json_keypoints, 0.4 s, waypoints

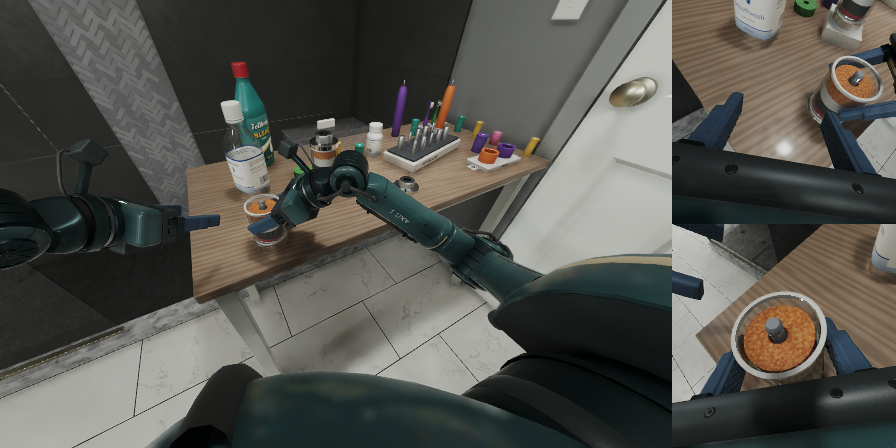R 496 -31 72, 45 71 -55, 84 -54 -1, 70. L 492 87 113, 61 -56 -56, -67 -75 1, 80. Base. Head -23 42. Camera 107 -32 371, 69 -29 -67, -38 -92 0
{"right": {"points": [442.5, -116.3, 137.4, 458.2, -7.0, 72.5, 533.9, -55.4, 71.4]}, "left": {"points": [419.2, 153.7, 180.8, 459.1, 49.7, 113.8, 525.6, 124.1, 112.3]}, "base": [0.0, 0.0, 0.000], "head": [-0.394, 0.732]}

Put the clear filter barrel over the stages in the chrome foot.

{"right": {"points": [441.9, -115.9, 135.4, 448.3, -0.2, 70.6, 543.8, -62.2, 69.3]}, "left": {"points": [419.5, 153.1, 180.5, 459.3, 49.1, 113.5, 525.8, 123.4, 112.1]}, "base": [-0.3, -0.3, 0.000]}
